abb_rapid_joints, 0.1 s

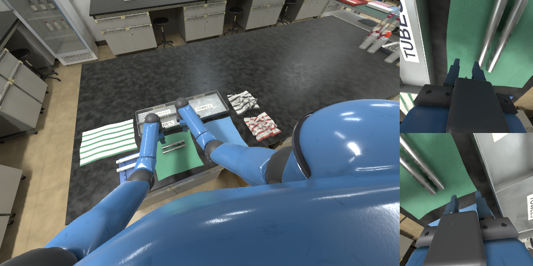R joints -11 29 68 0 -97 -59, 600 -117 860, 0 0 -100, 94 -34 0, 42. L joints -18 28 65 0 -93 -73, 578 55 832, 0 0 -100, -100 1 0, 32. Torso joints 714. Base. Head -21 59. Camera 94 -25 1625, 48 -19 -86, -36 -93 0
T_ROB_R: MoveAbsJ [-10.8,29.2,68.1,-0.1,-97.4,-59.2], vmax, fine, tool0;
T_ROB_R: g_MoveTo 42.1;
T_ROB_L: MoveAbsJ [-17.8,28.2,64.7,0.1,-93.0,-73.0], vmax, fine, tool0;
T_ROB_L: g_MoveTo 32.2;
Set_torso [714.4];
Set_base [0.0,0.0,0.0];
Set_head [-21.3,59.0];

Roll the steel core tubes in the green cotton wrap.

T_ROB_R: MoveAbsJ [-12.5,30.0,63.8,-0.1,-93.9,-66.0], vmax, fine, tool0;
T_ROB_R: g_MoveTo 35.1;
T_ROB_L: MoveAbsJ [-16.4,30.0,61.1,0.1,-91.2,-74.4], vmax, fine, tool0;
Set_base [0.1,-0.1,0.0];
